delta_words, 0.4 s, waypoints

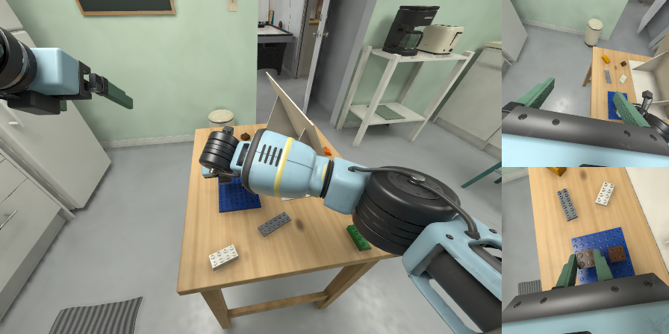R -77 408 422, -7 83 56, 99 -1 14, 30. L -288 141 331, -4 67 74, 100 -1 6, 110. Base. Camera 476, 0 67 74, 100 0 0

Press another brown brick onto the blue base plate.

R down 22 tipaway 0 close 9 L right 0 B500500500
